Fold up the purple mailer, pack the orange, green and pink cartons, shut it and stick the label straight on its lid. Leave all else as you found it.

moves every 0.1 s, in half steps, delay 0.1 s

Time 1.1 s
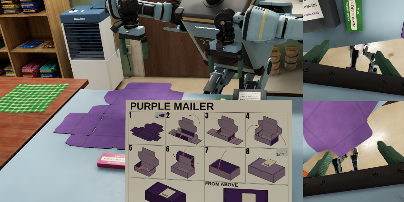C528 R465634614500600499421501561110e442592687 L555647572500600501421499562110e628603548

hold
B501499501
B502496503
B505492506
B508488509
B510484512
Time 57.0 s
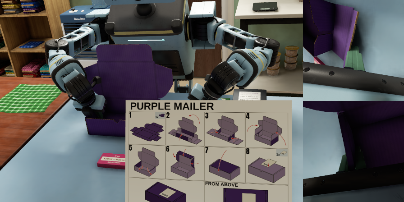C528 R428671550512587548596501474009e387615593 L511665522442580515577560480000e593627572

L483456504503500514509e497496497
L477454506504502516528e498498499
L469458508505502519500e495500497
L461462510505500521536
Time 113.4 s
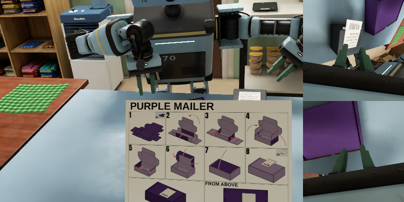C528 R479636526500600500401500483031e418601569 L586632526438576518427436522028e642613587

L486534479508498523500
L471566460514498546500
R501502498 L466582457516500556500
L466578465516500556500
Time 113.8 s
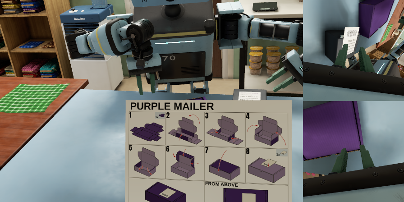C528 R479636526500600500401500483031e418601569 L582642521423560523443420517028e640618584

R500500500 L463566485513498544500
L460552504508498531500
L458536513504500517500e493540506
L458522513501500506486
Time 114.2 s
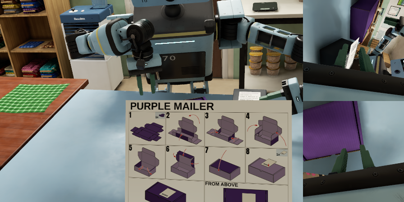C528 R479636526500600500401500483031e419601569 L575654518409534526468406509028e635632580

L473510507
hold
L500500500
L500500500500500500487
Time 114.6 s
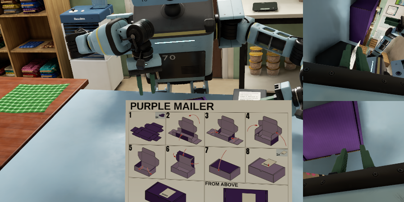C528 R479636526500600500401500483031e419601569 L569657520409531526470405509014e635635581

hold
hold
hold
hold
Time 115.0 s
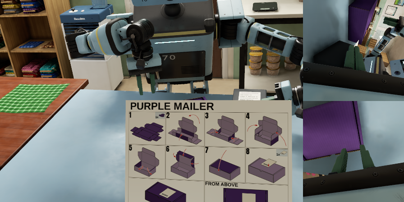C528 R479636526500600500401500483031e419601569 L569656520408530526471405508000e635635581

hold
L500506502
L500494502
L501480504
L502462508
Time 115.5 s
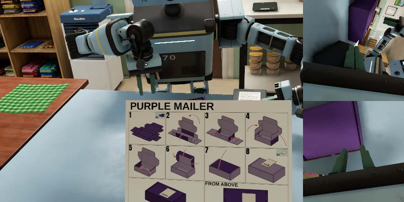C528 R479636526500600500401500483031e419601569 L569656520408531526470405508000e635635581

L502454510
L504446509
L504442509
L502452508
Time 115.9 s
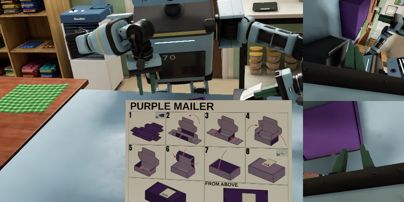C528 R479636526500600500401500483031e419601569 L570644522409531526470405509000e637631582

L501468506
L500484502
hold
hold
